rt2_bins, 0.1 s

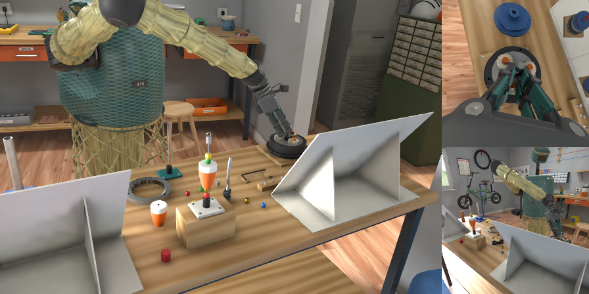R 652 335 99, 34 43 -84, 78 -62 0, 13. Camera 1502 -578 613, -72 54 -44, 58 81 5

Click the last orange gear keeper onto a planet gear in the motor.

0 128 128 128 128 128 128 192
